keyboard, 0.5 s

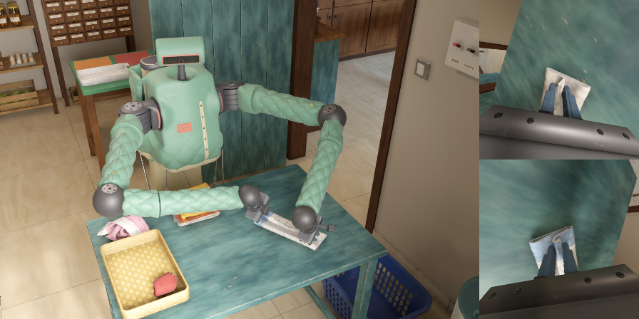R 93 1247 1529, 32 83 47, 46 -56 68, 14. L 283 1247 1402, 32 82 47, -46 57 -68, 14. Base. Camera 1282, 0 54 84, 100 1 0

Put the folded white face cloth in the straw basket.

R> a5 r4 s7 k3 j2 z29 L> a5 r4 s7 k3 j2 z29
